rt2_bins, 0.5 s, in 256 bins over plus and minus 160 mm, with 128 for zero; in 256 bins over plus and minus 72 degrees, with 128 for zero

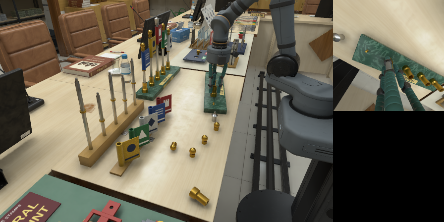R 432 -152 63, 0 0 -100, 99 -12 0, 27. Base. Camera 293 849 535, 30 -80 -52, -93 -36 0

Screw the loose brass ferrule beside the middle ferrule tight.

0 128 128 128 128 128 194 222 128 128 128
